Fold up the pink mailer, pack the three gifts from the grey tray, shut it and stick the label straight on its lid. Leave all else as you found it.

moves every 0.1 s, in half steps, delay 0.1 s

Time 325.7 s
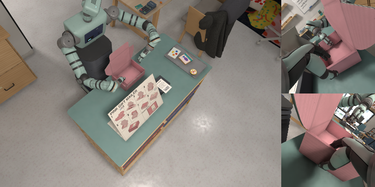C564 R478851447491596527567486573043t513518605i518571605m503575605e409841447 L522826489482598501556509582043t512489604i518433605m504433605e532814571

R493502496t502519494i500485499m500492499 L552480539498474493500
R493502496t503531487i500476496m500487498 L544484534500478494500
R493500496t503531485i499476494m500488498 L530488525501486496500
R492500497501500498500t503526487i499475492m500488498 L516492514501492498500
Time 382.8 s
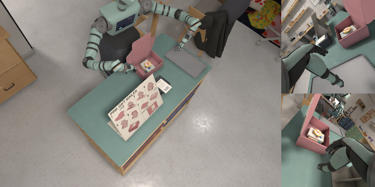C564 R499823455503599512594493535043t513512605i517567605m503568605e420814469 L603820521485599496548511587081t513511603i518411604m503410605e603810604

hold
hold
hold
L496496501
hold
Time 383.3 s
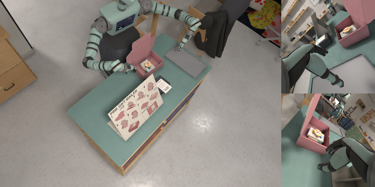C564 R499823455503599512594493535043t513512605i517567605m503568605e420814469 L603820521485599496548511587081t513511603i518411604m503410605e603810604

hold
hold
B497496502
B490487508
B481475515
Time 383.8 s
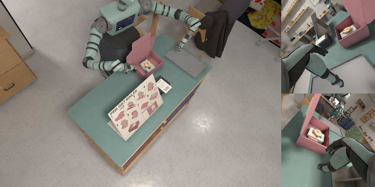C564 R500823455502599512593494535043t513512605i517567605m503568605e420814469 L603820521485599496548511587081t513511603i518411604m503410605e602810604

B475465520
B473462522
B476466519
B483476513
